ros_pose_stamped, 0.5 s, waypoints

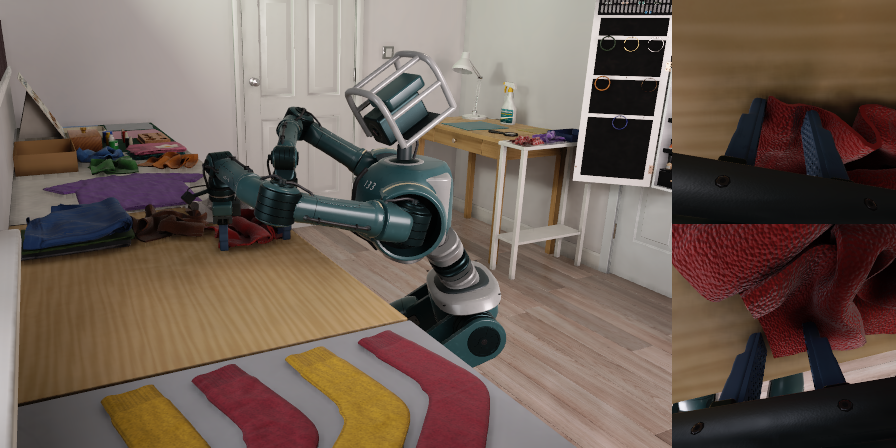R 343 -32 815, 4 -9 -100, 41 -91 10, 34. L 491 49 814, 1 -7 -100, 14 -99 7, 32. Base. Camera 265 1543 1337, -4 -95 -30, -100 4 1
right_pose: {position: {x: 0.3430, y: -0.0324, z: 0.8153}, orientation: {x: 0.977, y: 0.208, z: 0.009, w: 0.048}}
right_gripper: {position: 0.0336}
left_pose: {position: {x: 0.4913, y: 0.0492, z: 0.8138}, orientation: {x: 0.997, y: 0.068, z: 0.002, w: 0.035}}
left_gripper: {position: 0.0324}
base: {forward: 0.0000, left: 0.0000, turn_left: 0.000}

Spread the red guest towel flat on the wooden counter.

right_pose: {position: {x: 0.3459, y: -0.0377, z: 0.8121}, orientation: {x: 0.976, y: 0.208, z: 0.013, w: 0.060}}
right_gripper: {position: 0.0209}
left_pose: {position: {x: 0.4924, y: 0.0434, z: 0.8109}, orientation: {x: 0.996, y: 0.069, z: 0.002, w: 0.052}}
left_gripper: {position: 0.0203}
base: {forward: -0.0001, left: 0.0002, turn_left: 0.000}
